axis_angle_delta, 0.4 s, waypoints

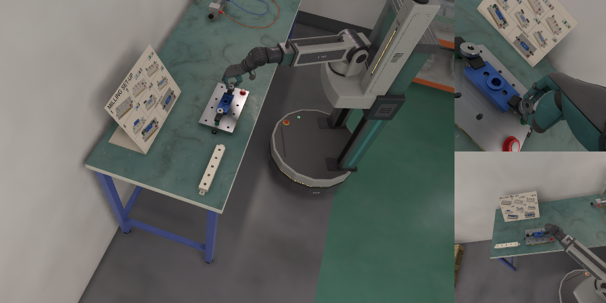R 649 154 90, 1 0 -100, 99 -17 1, 21, tips 9 29 121, 26 64 123, 6 65 123, -8 29 64, -17 31 56. Base. Camera 788 1432 1415, -7 -55 -83, -100 2 7

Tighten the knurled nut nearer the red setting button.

position: 0.0 0.2 0.2; rotation: 0.15 0.21 -0.97 0.5; gripper: 2.4; thumb: 0.0 -0.1 0.0; index: 0.0 0.1 0.0; middle: 0.0 0.2 0.0; ring: 0.0 0.0 -0.1; little: 0.1 0.0 0.0
base: 0.0 0.0 0.0
